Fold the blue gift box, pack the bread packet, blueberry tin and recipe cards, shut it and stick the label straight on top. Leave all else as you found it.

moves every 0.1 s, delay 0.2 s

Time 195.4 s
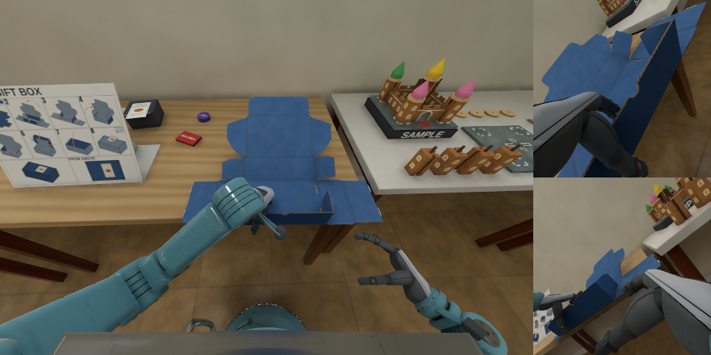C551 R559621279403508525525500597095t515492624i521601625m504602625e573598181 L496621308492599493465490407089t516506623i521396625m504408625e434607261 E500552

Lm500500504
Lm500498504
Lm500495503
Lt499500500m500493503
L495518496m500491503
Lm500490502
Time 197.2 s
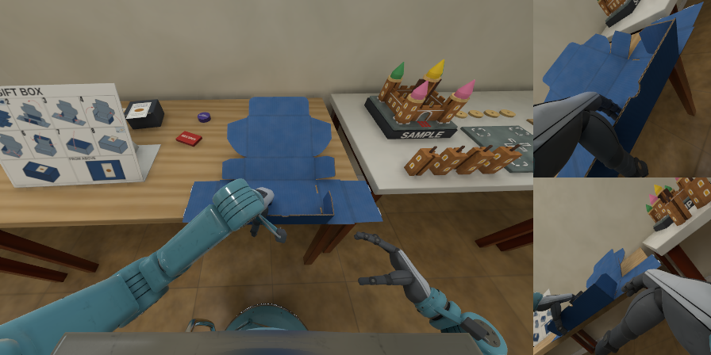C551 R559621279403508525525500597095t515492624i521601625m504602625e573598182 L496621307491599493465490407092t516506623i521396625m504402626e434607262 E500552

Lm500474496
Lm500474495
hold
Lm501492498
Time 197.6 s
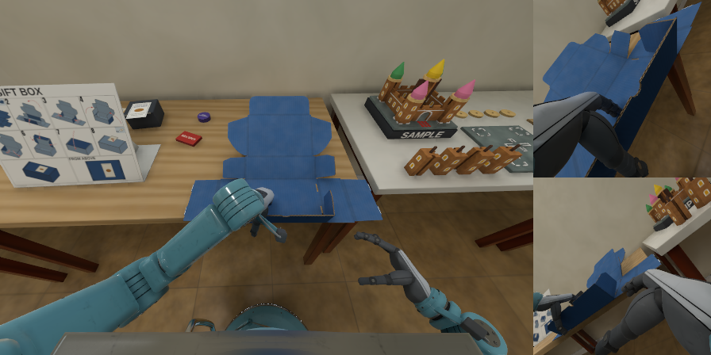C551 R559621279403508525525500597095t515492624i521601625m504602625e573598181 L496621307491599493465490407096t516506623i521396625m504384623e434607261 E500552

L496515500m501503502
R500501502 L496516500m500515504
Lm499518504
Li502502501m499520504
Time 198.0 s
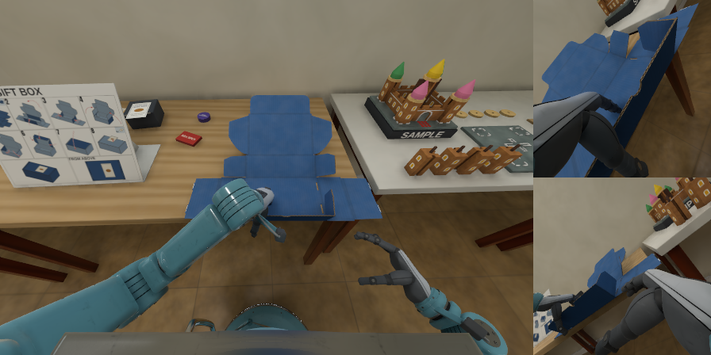C551 R559621279403508525525500597095t515492624i521601625m504602625e573598181 L496622307492599492465490407096t516506623i520395624m505377622e434607261 E500552

Lm500521503
Lt500499500i502500500m500521503
L496517498m500521503
Li502499499m500519503
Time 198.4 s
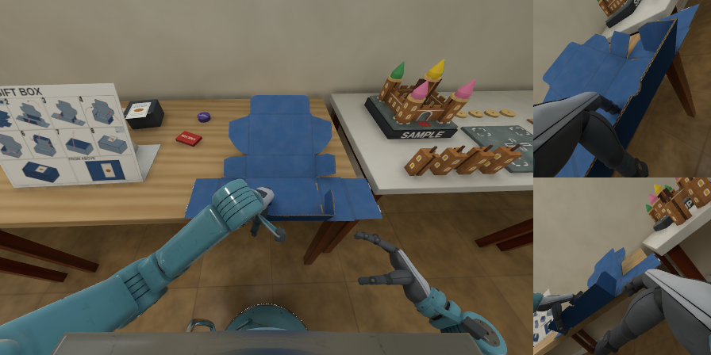C551 R559621279403508525525500597095t515492624i521601625m504602625e573599181 L496622307492599493465491407096t516507623i521397625m504389623e434607261 E500552

Lm500517503
Li502498499m500516503
Li502499500m500515504
Li502501501
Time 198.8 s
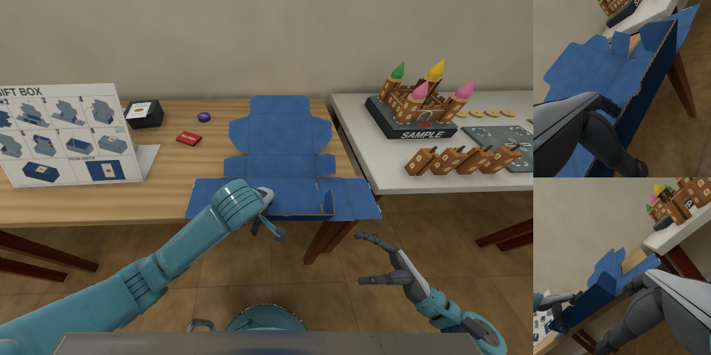C551 R559621279403508525525500597095t515492624i521601625m504602625e573599181 L496622307492599493465491407094t516506622i521398624m504397624e434607261 E500552

Li501503501
Li500504501m501512504
Li500504501m501511504
Li499505501m501510504
Li499505501
Li499505501m501509504
Li499505501m501508504
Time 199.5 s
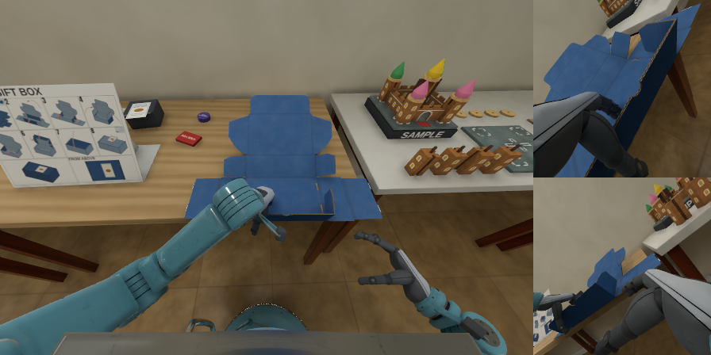C551 R559621279403508525525500597095t515492624i521601625m504602625e573599181 L496621308492599494465491407091t516506623i522402626m504398625e434607261 E500552

Lt501500500i499505501
Li499504501m501507503
Li499503501m501506503
hold
L495518496i500502500m501505503
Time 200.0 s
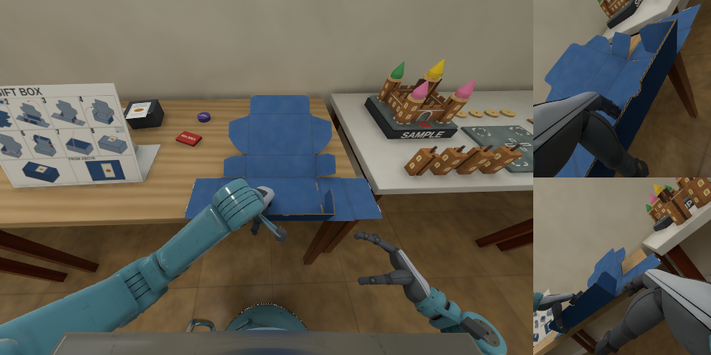C551 R559621279403508525525500597095t515492624i521601625m504602625e573599181 L496621308492600494465492407089t516506623i521406627m504398626e434607261 E500552

Li500501500
Lm501504503
Li499500500m501503502
Lt501500500
Lm501503502
Li500499500m501502502
hold
Lm501502502
Lm501502502
Li500499499m501501502
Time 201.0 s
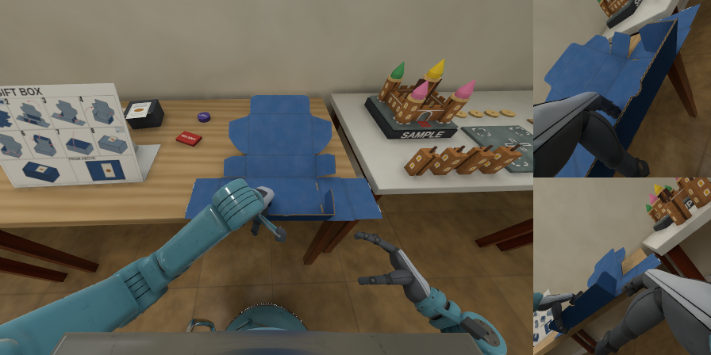C551 R559621279403508525525500597095t515492624i521601625m504602625e573599181 L496621308492599494465491407090t518506622i520405627m504397626e434607261 E500552

Li500498499
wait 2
L496518497m500500502
Li501500500
hold
Li501501501
Li501502501m501500502
hold
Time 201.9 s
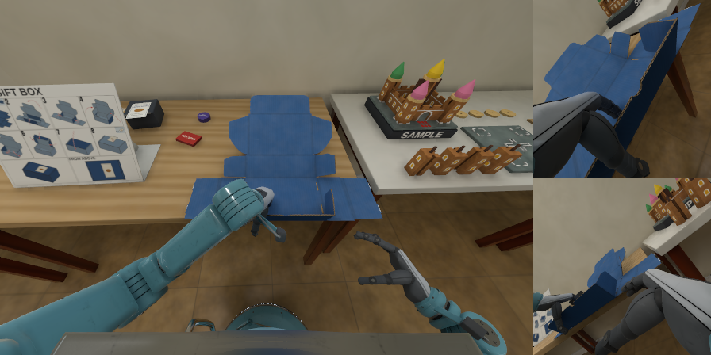C551 R559621279403508525525500597095t515492624i521601625m504602625e573599181 L496621307492599494465491407091t518506622i521404626m504396625e434607261 E500552

hold
Lm500499501
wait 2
Li501501500
hold
Lt499500501m501499502
Lt499500500
Lm501498502
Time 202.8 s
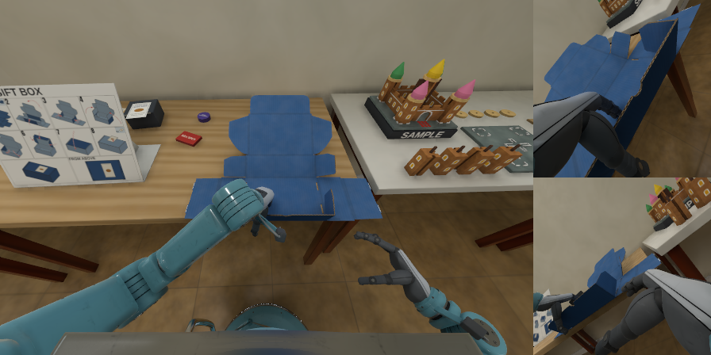C551 R559621279403508525525500597095t515492624i521601625m504602625e573599181 L496621307492599494465491407092t517506623i521404626m504396625e434607261 E500552

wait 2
Li501502500
L496517498
Li501503501m500498502
Li500505501
hold
Li500503500m500497501
Li500503500
Li500504501
Li500506502
Li500507502
Li500505501
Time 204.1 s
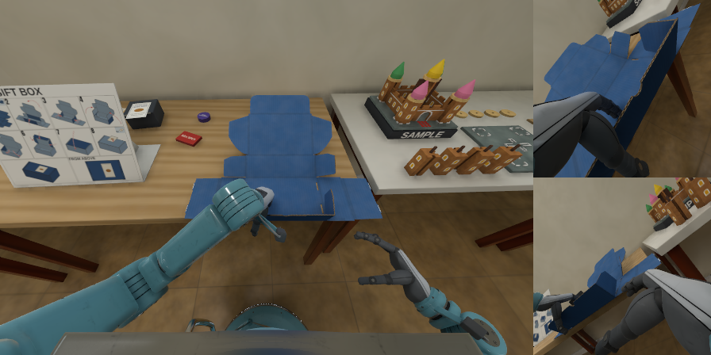C551 R559621279403508525525500597095t515492624i521601625m504602625e573599181 L496621307492599493465491407091t517506622i521404626m504396625e434607261 E500552

Lm500496501
Li501503500
hold
Li501502500
hold
Li501503501
Li500504501m500496501
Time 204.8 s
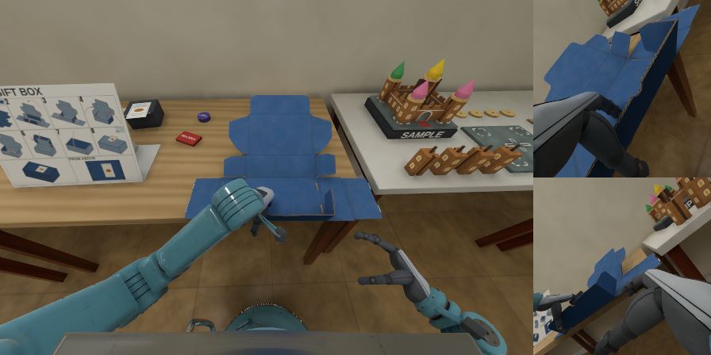C551 R559621279403508525525500597095t515492624i521601625m504602625e573599181 L496621307492599493465491407092t517506622i521404627m504396625e434607261 E500552

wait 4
Lm500495501
hold
hold
Li501503500
hold
hold
Li501504501
hold
Li501505501
Li500506501
hold
Li500506501
Li500507501
Lm500494501
hold
hold
Li500508502
hold
Li501507501
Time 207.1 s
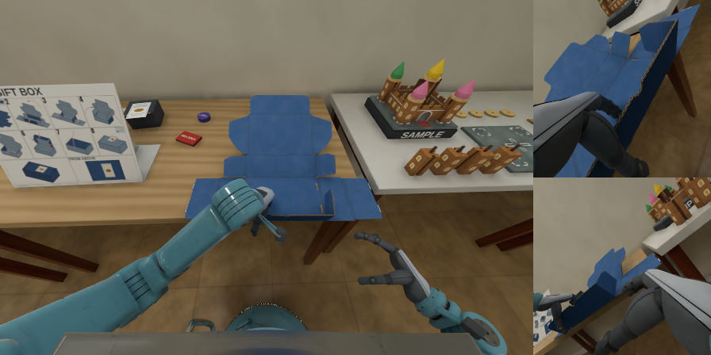C551 R559621279403508525525500597095t515492624i521601625m504602625e573599181 L496621307492599493465491407091t517506622i521405626m504396625e434607261 E500552

hold
Li501505500m500493500
hold
hold
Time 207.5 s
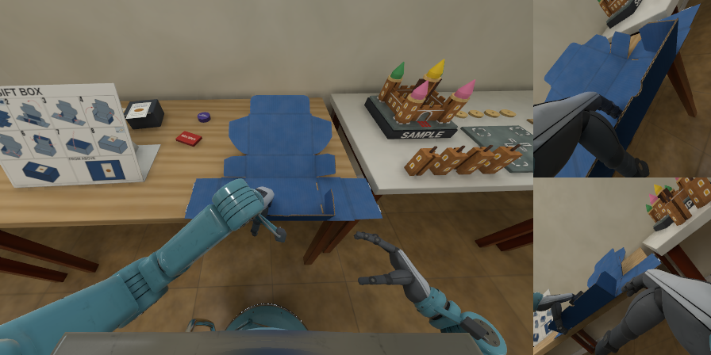C551 R559621279403508525525500597095t515492624i521601625m504602625e573599181 L496621307492599494465491407091t517506622i521405627m504396625e434607261 E500552

hold
Li500506501
hold
Li500507501
hold
Lm500493500
hold
hold
hold
hold
hold
Lm500492500
hold
hold
hold
hold
hold
hold
hold
hold
hold
hold
hold
hold
hold
Lm500491500
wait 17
Lm500490500
Lt501500500
hold
hold
hold
hold
Lt499500501
hold
Lt499499500
hold
hold
hold
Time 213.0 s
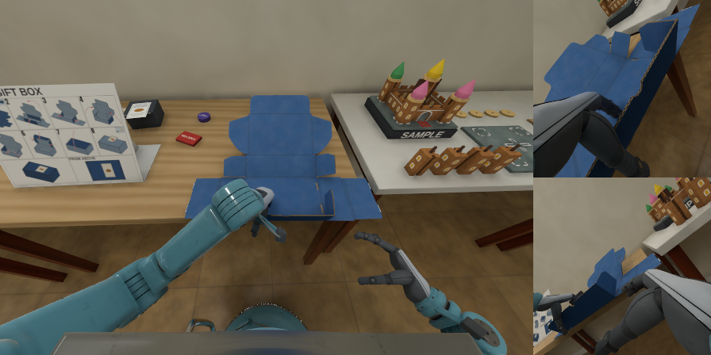C551 R559621279403508525525500597095t515492624i521601625m504602625e573599181 L496621307492599493465491407091t517506623i521405626m504395625e434607261 E500552

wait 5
Lm501491500
Lt500498502i500510503m501496501
Lt500497502i500509502m501493500
L497518500i500510502m500497501
L497518500
L497518501t499497501i500505501m500494500
L497518501t498498501i500498499m500502500
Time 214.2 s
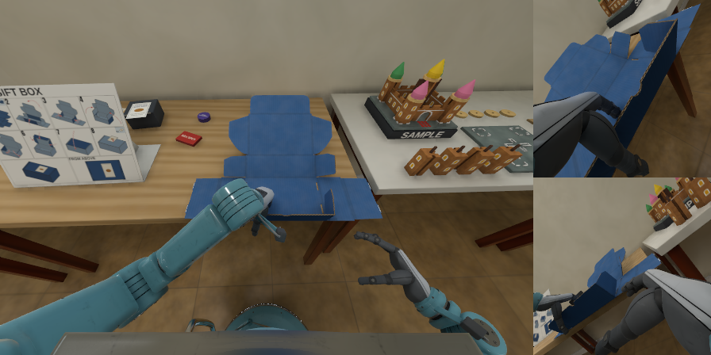C551 R559621279403508525525500597095t515492624i521601625m504602625e573599181 L496621308492599493465491407087t517504624i521407628m504397626e434607261 E500552

L497518501t499499500i500495498m500503499
L497517501t499501500m500503500
L497517502i501495498m500504500
Lt500495501i501495499m500501500
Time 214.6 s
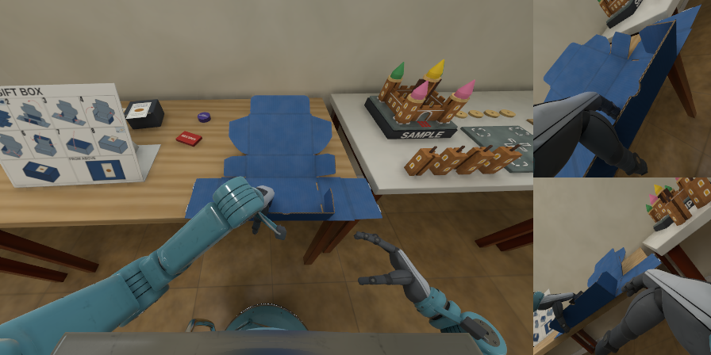C551 R559621279403508525525500597095t515492624i521601625m504602625e573599182 L496621308493599493465491407084t515503625i520408627m504400625e435607262 E500552

Lt500485502i501501501m500503501
Lt501477501i500506501m500505500
Lt501483501i500504501m500504500
Lt501489500i500504500m500505500
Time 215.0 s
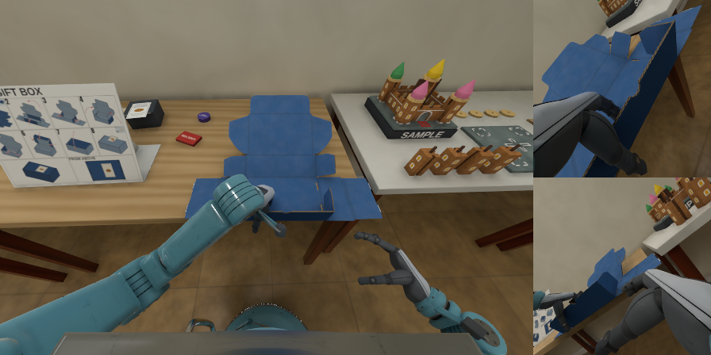C551 R559621279403508525525500597095t515492624i521601625m504602625e573599181 L496621309493599492465490407076t515497626i520410627m504403626e435607262 E500552

Lt500498499i501503499m500504500
Lt500504499i501501499m500502500
L496517498t500505499i501500500
L496517498t500508500i500498500m500499500
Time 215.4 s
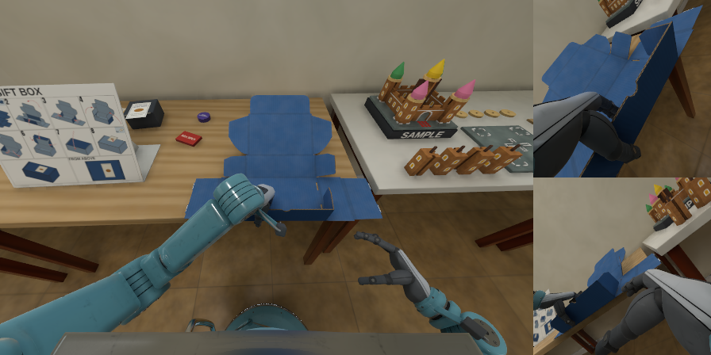C551 R559621279403508525525500597095t515492624i521601625m504602625e573599181 L497621309493599492465490407060t516484626i520411626m504409626e435607262 E500552

L496517499t500507499m500501500
Lt500510499i501495500m500498500
L497517500t499508499
Lt499507500i501493500m500497500
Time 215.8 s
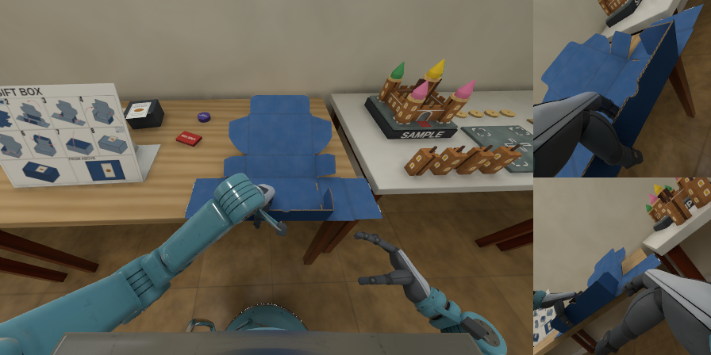C551 R559621279403508525525500597095t515492624i521601625m504602625e573599181 L497621309492599492465489407068t516493625i520412625m504409625e435607263 E500552

L496517499t499505500i501492500m500497500
Li501490500m500497500
Li502489499m500497500
Lt500499500i502488499
R500504504500500501500 Lt500498500i502487499
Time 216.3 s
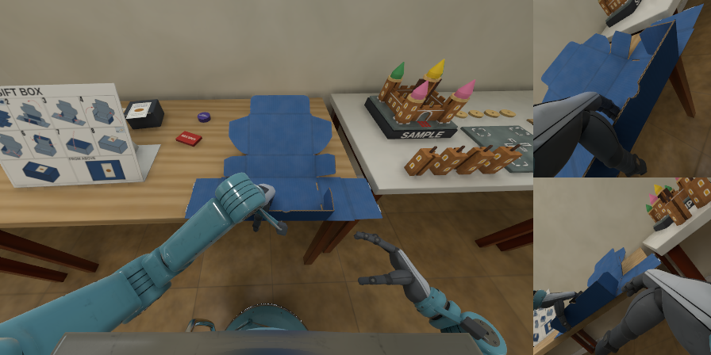C551 R559621279403508525525500597095t515492624i521601625m504602625e573599181 L497621310492599492465489407079t515503624i520412626m504406625e435607263 E500552

R500510507501500502500e504504506 Lt500497500i502487499
R500517512501501504500e509506512 Lt500497500i502486498
R500523517501501506500e513509518 Li502485498
R500521522501501506500e511511523 L497516500t500498500i503484498
R499516526501501504500e505513524 Li503483498m500500501
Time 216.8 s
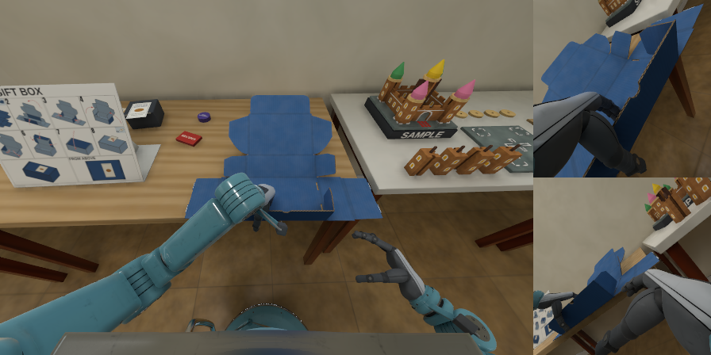C551 R559626282403503525525499597095t515492624i521602625m504602625e576601186 L497621309492599492465489407077t515500624i520411625m504405625e435607263 E500552

R498506525501501500500
R498498522501500497500 Li503482497
R499490516503500493500 Li503481497m500501501
R499485510504500490500t500499500i500501500m500501500 Li503481496m500502500
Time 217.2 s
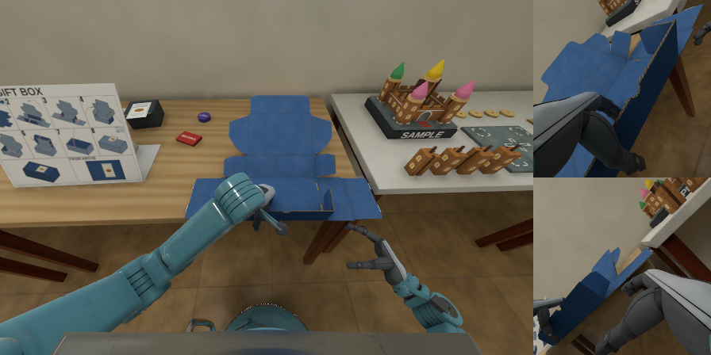C551 R558630291404499526526498596095t515492624i521602625m504602625e578605195 L497621309492599491465489407076t515499624i521411626m504405625e436607263 E500552

R497482508503501489500i501502500 Lt499500501i503480496
R493481510501502489500i501503499 Lm500503500
R488482512499504491500i502503499
R484482514497506492500 Lt500497500i500501500m500502501
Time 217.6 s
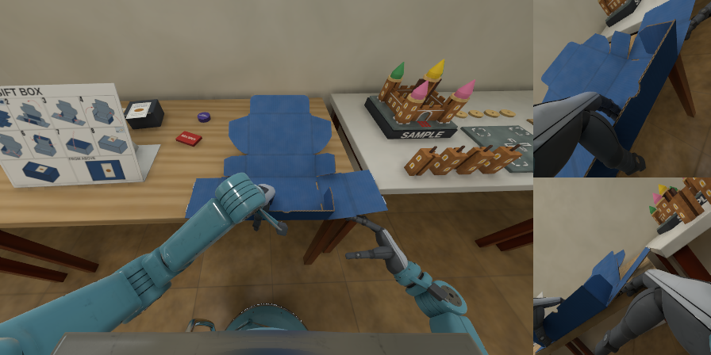C551 R557624295404511527526491596096t515491624i520601626m504603625e581604193 L497621309492599492465489407082t515500624i522401625m504404625e435607263 E500552

R484483517496504492500 Lt501492500i498514503m500502502
R487485520496500492500i502505499 L496516497i498515503
R492489524496492491500 Li498514503
R498493528496484490500i503505498
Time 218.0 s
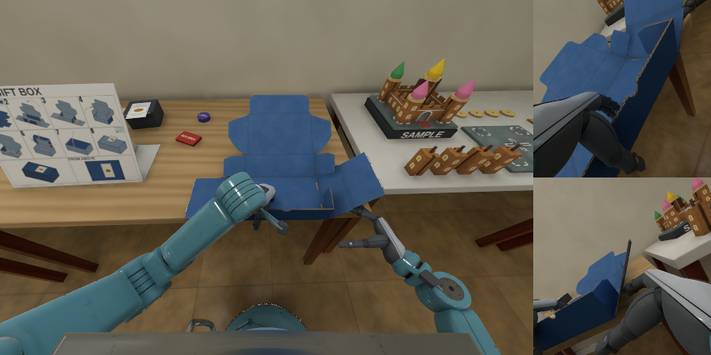C551 R552617301408524532531492595095t515491624i520600626m504603625e589601193 L497622310491599491465489407081t515496625i523394623m504407624e436606263 E500552

R503497532495478489500i503503499 L495517497
R505498534495476489500
R503499536495482490500
R500501538495490492500i501500500 Lt500501500i499508502m500500501
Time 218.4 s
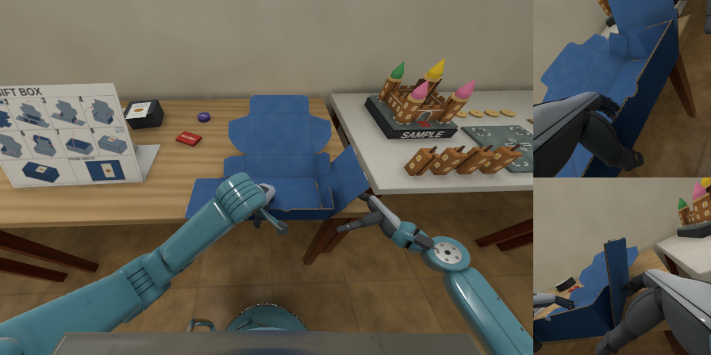C551 R551615312408539508506495600096t515491624i522605624m504603625e606598217 L497622310492599492465490407076t515494625i522398624m504407624e435607263 E500552

R497503539496498494500 L495518496t500502500m500499501
R495504540497504496500i501499500 Lt500503500i500506502
R494504534497507497500 Lt500503500
R495504525498506498500 Li500506501m501499501
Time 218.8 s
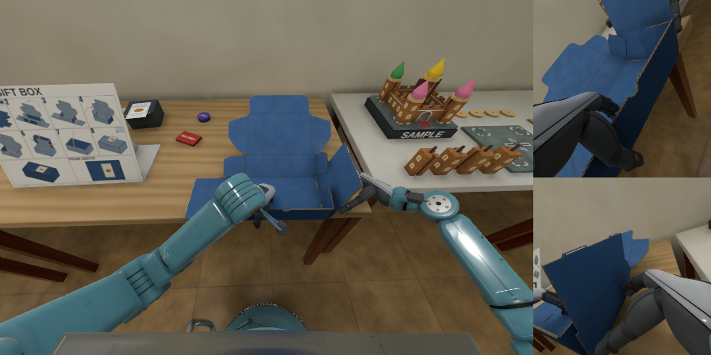C551 R552616326412548494494502600096t515491624i522604625m504603625e607597236 L497622310492599493465490407077t515495624i521399624m503407624e435607262 E500552

R496503515i501500500 Lt500502500
R497502507500501499500i500501500
hold
R499501501500501500500i499499501
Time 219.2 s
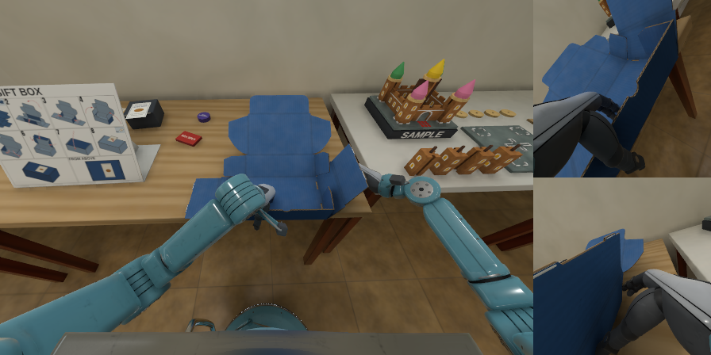C551 R550617335413550498501505600096t514489623i523603625m504603625e606597241 L497622310492599493465490407081t515499624i521399624m504407624e435607262 E500552

Rt502503501
Rt503503501
R499501503t503505501i499498500m500499500
R499502508t503506502
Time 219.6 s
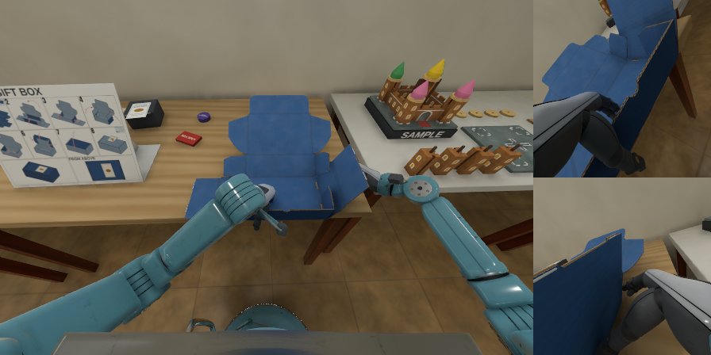C551 R550617335414551499501505600096t513489623i522603625m504603625e606597241 L497622310492599493465490407082t515499624i521399624m504406624e435607262 E500552

R499502514498502501500t503506502
R499503523497503502500t504506502
R499503530497503502500
R499504533496503502500
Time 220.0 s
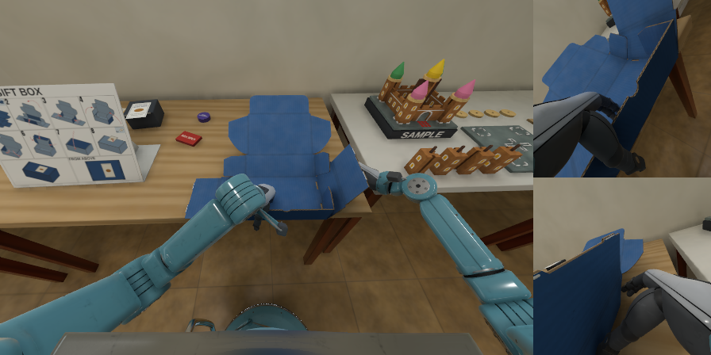C551 R550617339413550499502506600096t513491624i521601625m504602625e604597246 L497622310492599493465490407082t515499624i521398624m504406624e435607262 E500552

R499504533496503502500t505505501
R498504530497501502500
R496503525498497501500t505504501
R493502517499492501500t505503501
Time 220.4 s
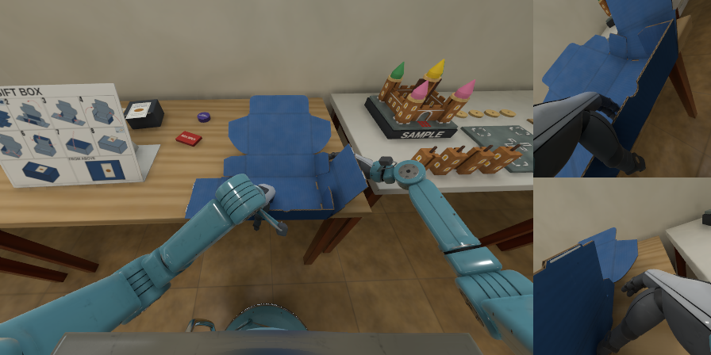C551 R551618351412547498504511599093t514493624i521601625m504602625e598596258 L497622310492599493465490407082t515499624i521398624m504406624e435607262 E500552

R491501510500487501500
R489500507501484501500
R489500505501483500500t505503501
R489500503501483500500
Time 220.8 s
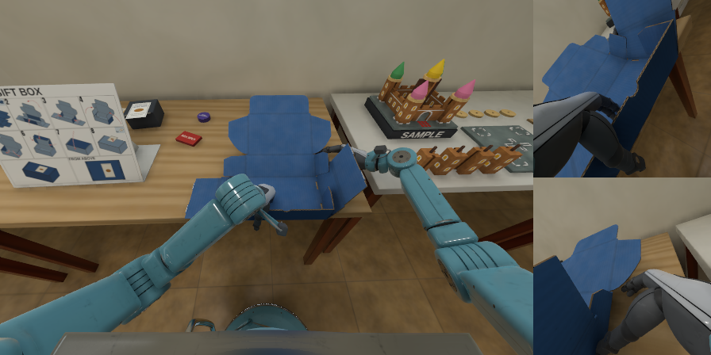C551 R549619357413546485490512599093t515493624i521601625m504602625e593592270 L497622310492599493465490407082t515499624i521398624m504406624e435607262 E500552

R488499501502484501500t504500500i501501500
R490498497503488501500t504499500
R492497492503492500500t502500500i501498500m500499500
R494497488503496500500t500504501i500494501m500497500
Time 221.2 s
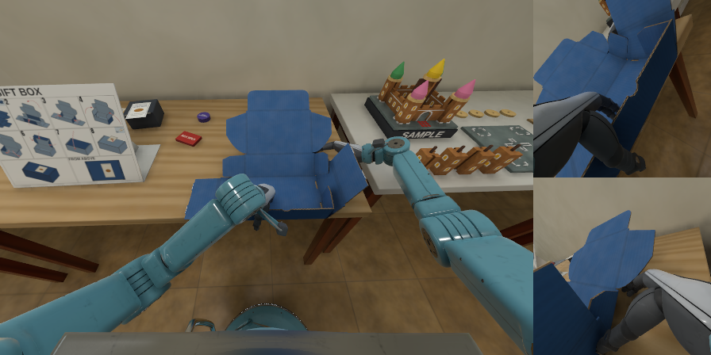C551 R545618357418546467467509594092t515495625i521602625m504602625e587585280 L497622310492599493465490407082t515499624i521398624m504406624e435607262 E500552

R495498485503498500500t500509502i500491502m500496501
R497499483503500499500t501511502i500492502m500495501
R497499482502500498500t502506501i500496501m500497501
R497499482502500498500t503501500m500499500
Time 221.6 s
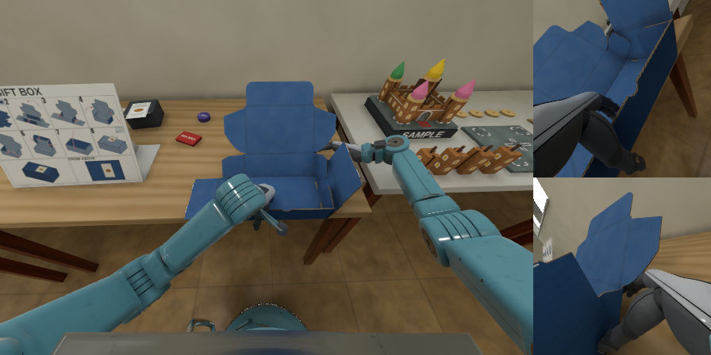C551 R544616351420548465462505592082t513500626i521595626m504599625e590589275 L497622310492599493465490407082t515499624i521398624m504406624e435607262 E500552

R496498482501501498500
R497498482500502499500t503495499i500502499m500502499
R497497483499503500500t503491498i500504499m500503499e514506478
R497498484498504500500t503489498i500505499m500504499
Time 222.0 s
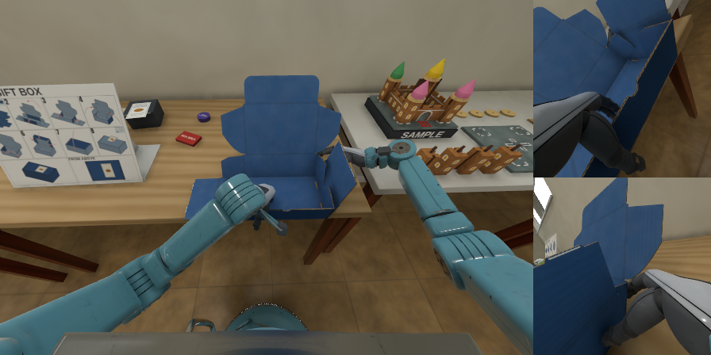C551 R544615344422552467463504593076t512505626i521595627m504597626e595593266 L497622310492599493465490407082t515499624i521398624m504406624e435607262 E500552

R497497485497504501500t504490499i501503500m500503500
R497498488498503501500t505492499
R497499491498502501500t505495499
Rt505497499i501497501
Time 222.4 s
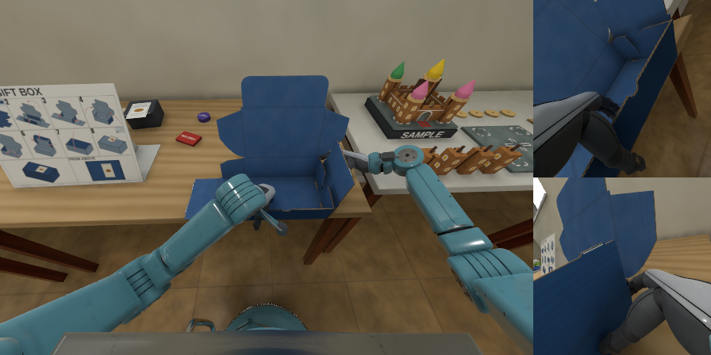C551 R544613339420552470468507595094t512493624i521604625m504601625e600594260 L497622310492599493465490407082t515499624i521398624m504406624e435607262 E500552

Rt505498500i501496501
Rt505499500i501495501
Rt505500501m500499500
Rt504501501i501495502
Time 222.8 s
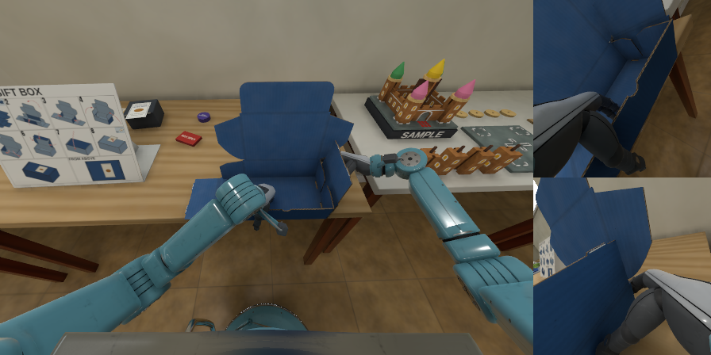C551 R544613337419551470470508595096t514490623i521603625m504602625e601594258 L497622310492599493465490407082t515499624i521398624m504407624e435607262 E500552

Rt504502501
Rt503500500 L496517497491500504500
R498501499500500500500t501506502i500492502m500497501 L496516498489500504500
Rt500513503i499489502m500495501 L495516498488500503500
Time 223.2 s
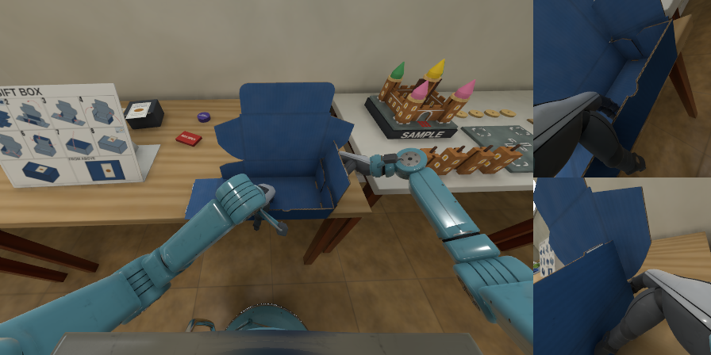C551 R543613337419551470470507595096t516490624i522602625m504601625e601594258 L497622310492599493465490407082t515499624i521398624m504406624e435607263 E500552

Rt500515503i499489502 L495516498488500503500
Rt500512503i500491501m500496500 L495517497488500504500
Rt501506501i500494500m500498499 L496517497488500504500
Rt501502500i500495500 L496517497
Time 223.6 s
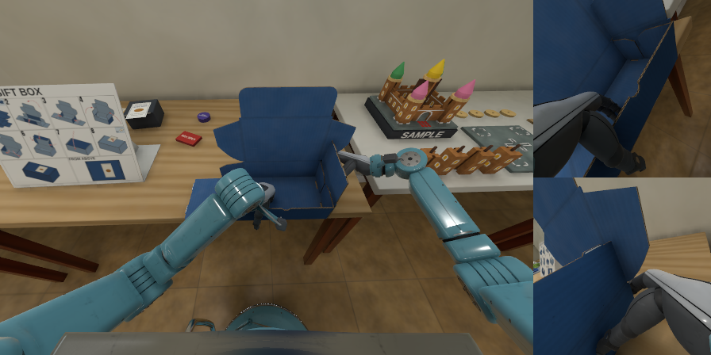C551 R543613337419551470470507595087t514496625i521598626m504598626e601594258 L497621310493599488465487407082t515499624i521399624m504407624e436606263 E500552

Rt501499500i500497500m501500500 L496518497490499505500
Rt501497499i500498500 Li500505502
Rt501497499
Rt501497499i500498501m500501500
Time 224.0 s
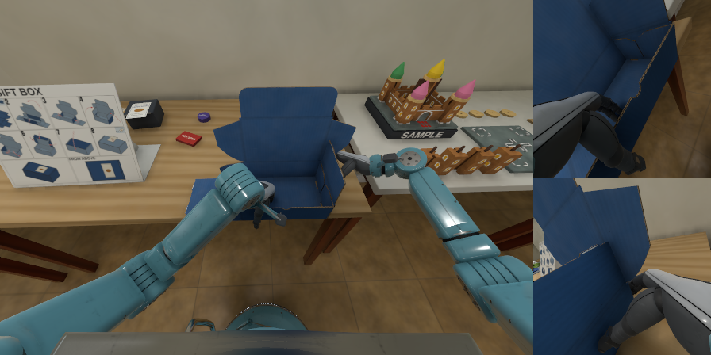C551 R543613337420551470469508595086t514497626i521599625m504598625e601594259 L497621311493599485465484408081t515499624i521399624m504407624e437606264 E500552

Rt501497500i500499501 Lt500498500i500506501
Rt501497500 L496518496t500495501i500508502m500500501
Lt500494501
Rt502499500m500499500 Lt500496500i500509501m501501500
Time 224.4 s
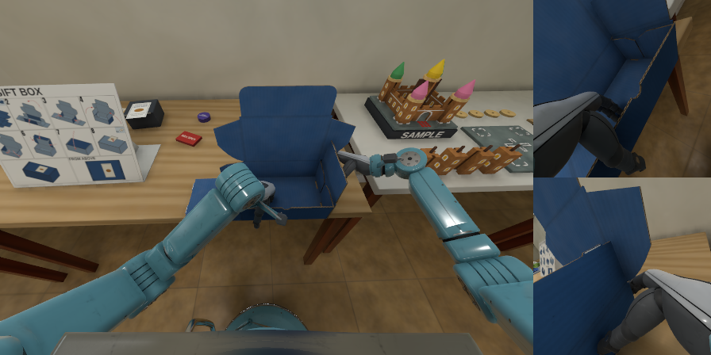C551 R543613337420551470470507595092t513494625i521601625m504600625e601594259 L497621311493599485465484408081t515499624i521399624m504407625e437606264 E500552

Rt502501500i500496501m500498500 Lt500497500i500509501
L495517496t500497500i500510501
R499501499498500501500t502500500m500499500 L495517496t500499500i500509502
R499500500495501501500i500498500m500501500 Lt500501500i500508502m500500501
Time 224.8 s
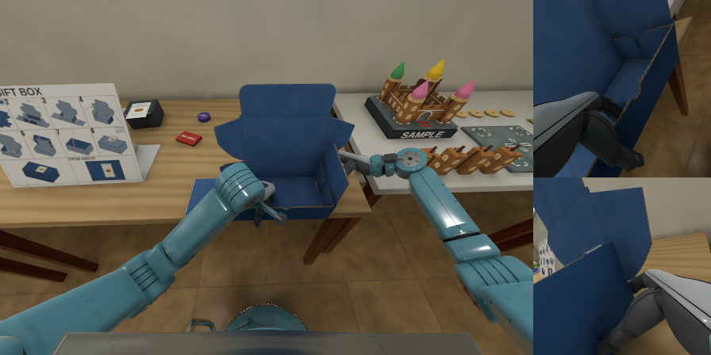C551 R543613337419551470470507595092t513493624i521601625m504600625e601594258 L497621310493599485465484408076t515495625i521399624m504408625e437606264 E500552

R499498502490502502500t502499500i501500500m500502500
R500496503486502503500t502499500i500501500 Lt500502500i500507502
R500494504483503504500 Lt500502500
R500493504481503504500t503500500 Lm500499501
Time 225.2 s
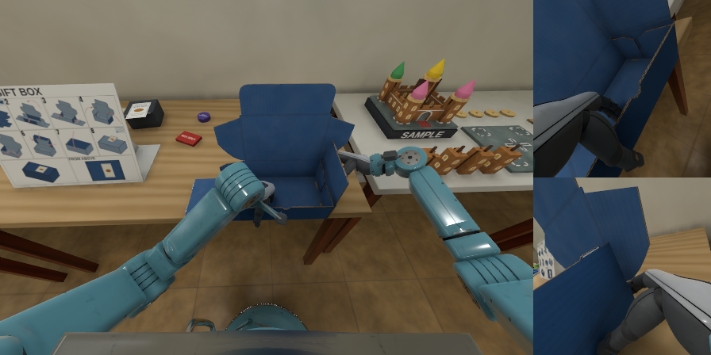C551 R543612338418548468471514595094t513492624i521602625m504601625e601593260 L497621311493599485465483408077t515495625i521399624m504408625e437606264 E500552

R500493504482504504500t503500500m500499500
R499493503484505503500i501498501
R498494502487507501500t503500501m501497501 Lt500501500
R497494501490509500500t503501501i501497501m501495501
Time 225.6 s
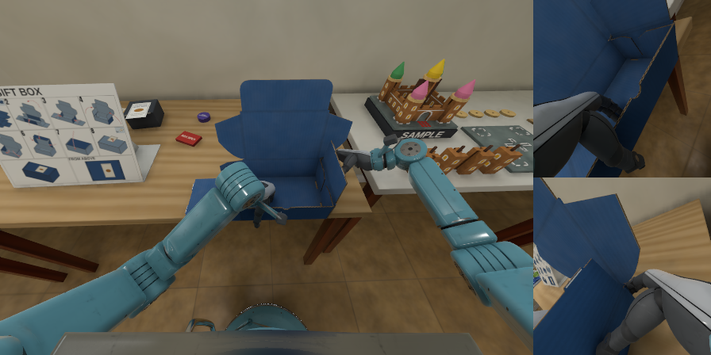C551 R543609339414533461474538589096t514491624i521603625m503605625e600590265 L497621310493599485465483408079t515497625i521399624m504408625e437606264 E500552

R495495500494511497500t504502501i500497501m501494501 Li500506501
R493496499497511494500t503504501i500499500m501496501
R492497499500509491500t503511503i499496501m500495501 Lt500498500i500507501
R491499499502508489500t503518504i499491502m500493501
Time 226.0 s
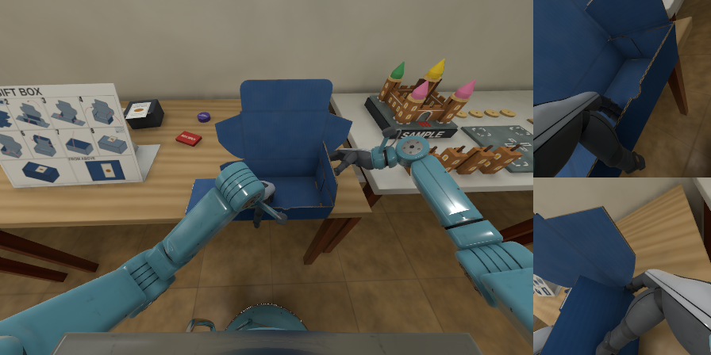C551 R542606339410530469486549586096t513490624i522602625m504606625e603590262 L497621310493599485465483408080t515498625i521399624m504408625e437606264 E500552

R491500498503508488500t504525504i499487503m500491501 Lt500499500
R491502497505508488500t505521504i500490502m500493501
R492504497506508489500t504514502i500495501m500496500
R493507497506508489500t502499500i501504499m500501500
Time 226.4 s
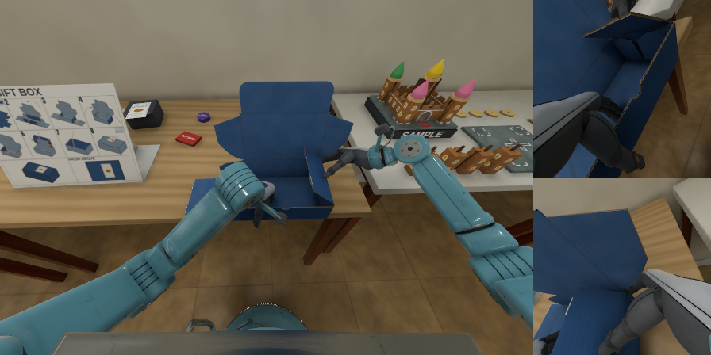C551 R540606339413544479503548588084t512499626i520595627m504601626e606588260 L497621311493599485465483408079t516497624i521399624m504408625e437606264 E500552

R495506496505509489500t501487497i501511497m500506499 Li500506501
R497505495504511489500t500484496i500513496m500507499
R499503495503513488500t498484495i500512496
R502501495502515487500t497492497i499508497m500499500 Li500506502
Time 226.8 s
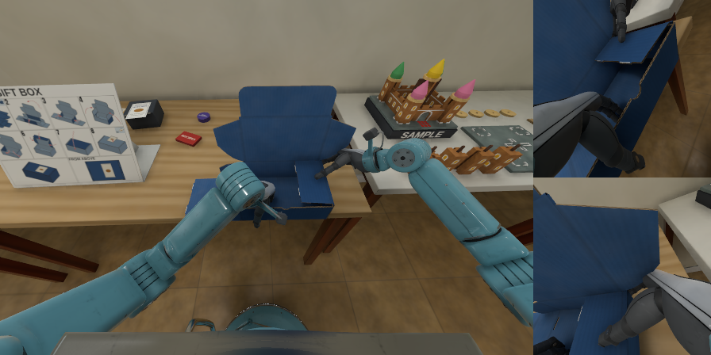C551 R539608339418557493521540589088t517498626i522598627m504603626e608589257 L497621311493599485465483408079t516498624i521400624m504408625e437606264 E500552

R502499494503515486500t497508501i500503499m500494500
R502498492504515485500t498511502 L495517496492500504500
R500496490506514484500m500495500
R499493489509513483500t499508501m500494500
